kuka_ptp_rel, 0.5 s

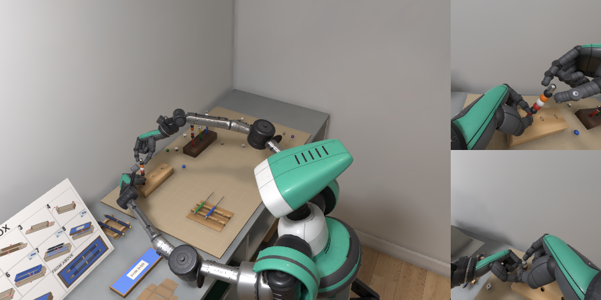R joints 128 34 -96 61 108 -54 44, 742 -112 170, 4 59 -81, 100 -6 0, 10, tips 15 29 125, 15 65 125, 7 44 73, -10 40 66, -22 40 59. L joints 99 8 -65 43 106 -43 28, 750 -102 78, -15 -85 -50, -98 18 0, 0, tips 16 -37 123, 19 -55 126, 6 -45 62, -10 -43 56, -22 -42 51. Torso joints 123. Base. Camera 10 905 1092, 29 -76 -58, -93 -36 1

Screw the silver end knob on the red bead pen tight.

R: PTP_REL {A1 -0.16, A2 -0.40, A3 0.35, A4 -1.27, A5 0.34, A6 -0.45, A7 -0.93}
R: GRIP(9.6)
R: SET_middle({middle_x 0.1, middle_y -1.1, middle_z 1.3})
